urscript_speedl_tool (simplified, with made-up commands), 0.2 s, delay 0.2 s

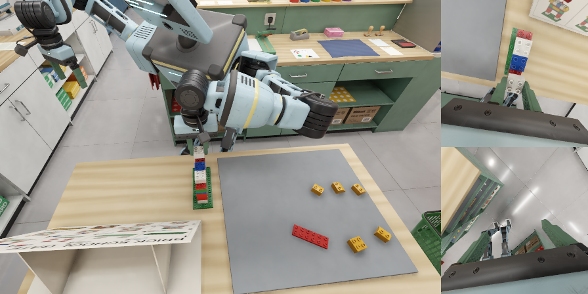R -534 405 702, 0 100 0, -87 0 49, 110. L -64 480 430, 0 100 0, -100 0 -9, 31. Base. Camera 625, 0 73 68, 100 0 0

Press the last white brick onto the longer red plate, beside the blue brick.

right: speedl(in_tool([0.000, 0.000, 0.000, 0.00, 0.00, 0.00]), a=5)
right: rq_move(0)
left: speedl(in_tool([0.006, -0.003, 0.053, 0.00, 0.00, 0.00]), a=5)
left: rq_move(253)
set_base([0.000, 0.000, 0.00])
